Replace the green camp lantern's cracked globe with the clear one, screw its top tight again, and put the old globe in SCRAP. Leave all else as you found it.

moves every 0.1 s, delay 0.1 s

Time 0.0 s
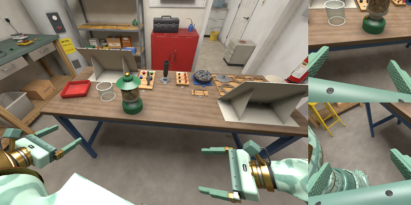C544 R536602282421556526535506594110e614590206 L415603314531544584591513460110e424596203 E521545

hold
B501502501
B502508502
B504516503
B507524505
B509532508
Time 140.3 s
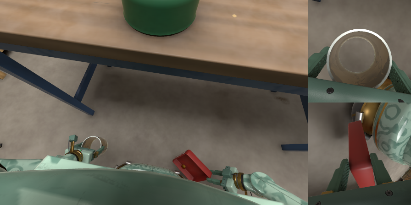C569 R571683219439579500438452437040e617573193 L418670255506593537599500483104e367564238 E510569

R500492500e499494496 L500493500e499493499
R500489500501500501500e496492493 L500489500e500489496
R500487500e495490492 L500486500501500500500e500486494
R499484500e496487492 L500484500e499484494
R500480501e497483492 L500480500e499481493
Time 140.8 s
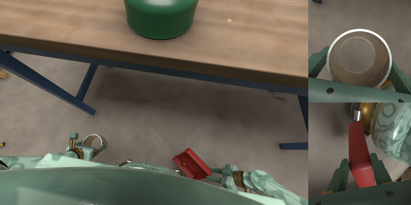C569 R572683223439579501438453437040e617573193 L419670258506592538599500483104e367564239 E510569

R500477501e497481492 L500477500e498478493
R499475500e498479491 L500475500e497476493
R499473500e500478491 L500473501e497476494
R500477500e499480493 L500477500e498478495
R500478500501500501500e498481493 L500478500e499479494
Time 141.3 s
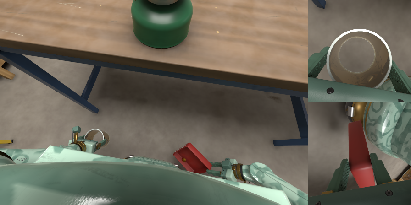C569 R573682230439579501438453437040e617574196 L420669265506592538599501483104e367564243 E510569

R500479500e497482493 L500479500501500499500e499480493
R499478500e497482493 L500478500e499479494
R499479501e497482494 L500479500500500500500e499480495
R500480501e497483494 L500480500e500481494
R500479500e497482494 L500479499e499481494
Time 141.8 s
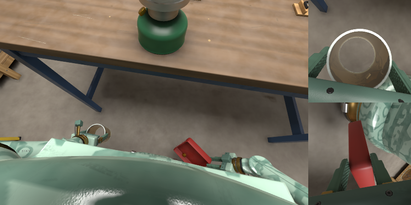C569 R574683238439579502438453437040e617577201 L421670273506592538599500483104e368566247 E510569

R500479500e497482494 L500478499e499480494
R500480500e497483495 L500479500e500481495
R500479500e498482494 L500479500e499480495
R500480500e497483495 L500480500e500482495
R500479499e497482495 L500479500e500480495
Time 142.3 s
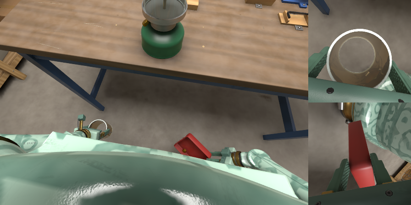C569 R575684244439579502438453437040e617579204 L422671279506592538599500483104e369567250 E510569

R499479499e497482495 L500479500e500480495
R500479500e497482495 L500479499e500481495
R500480500e497483495 L500480499e500481495
R500480500e497482495 L500480500e500481495
R499480499e497483495 L500480500e500481496
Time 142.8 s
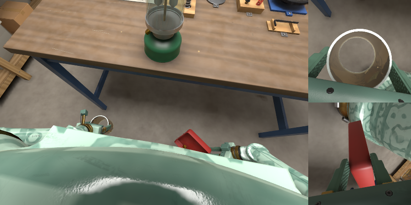C569 R576684249439579502438453437040e616580207 L423671285506592538599500483104e370567253 E510569

R499479500e497482495 L500479500e500481496
R500478500e498481495 L500478500e499480496
R500479500e498482496 L500479499e500480496
R500480499e497482496 L500480500e500481496
R500481500e496483496 L500481500e500482496
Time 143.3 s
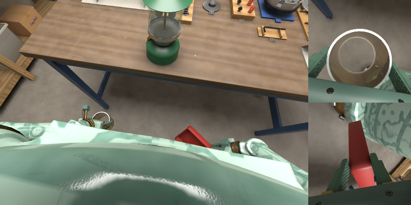C569 R577685255439579502438453437040e615583211 L424672291506592538599500483104e371569257 E510569

R500479500e497482496 L500479500e500480496
R500478500e498481496 L500477499e500479496
R500480499e497482497 L500479499e500480496
R499478499e497482496 L500479499e500480496
R499478500e497481496 L500479500e500480497
